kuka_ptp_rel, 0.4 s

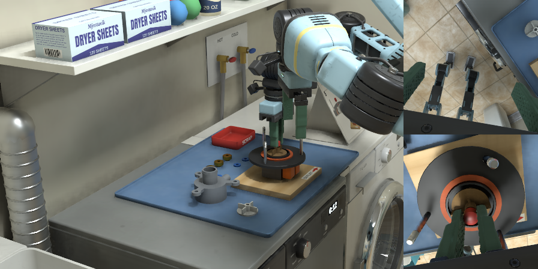R joints -15 107 40 123 -81 82 -98, 397 -380 126, 0 0 -100, -63 -77 0, 17. L joints 141 9 -84 87 -65 100 -99, 432 -20 306, 0 0 -100, 0 -100 0, 110. Torso joints 418. Base. Camera 735 1301 794, -8 -93 -35, -99 10 -5

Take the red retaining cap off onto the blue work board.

R: PTP_REL {A1 2.66, A2 1.36, A3 1.43, A4 -3.70, A5 3.75, A6 3.24, A7 -3.35}
R: GRIP(0.0)
L: PTP_REL {A1 -0.02, A2 -0.02, A3 -0.01, A4 -0.05, A5 -0.01, A6 0.01, A7 -0.03}
